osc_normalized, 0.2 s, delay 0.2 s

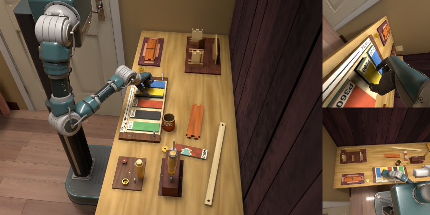R 337 65 42, 49 -3 -87, 1 100 -3, 27, tips 14 18 124, 15 75 125, 6 45 63, -10 42 56, -22 42 51. Base. Camera 483 -1003 1094, -5 67 -74, 100 8 0

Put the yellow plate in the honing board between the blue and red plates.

[0.000, 0.005, -0.018, 0.000, 0.000, 0.000, 0.76, 0.000, 0.000, 0.000, 0.000, 0.000, 0.000, 0.000, 0.000, 0.000, 0.000, 0.000, 0.000, 0.000, 0.000, 0.000, 0.000, 0.000, 0.000]
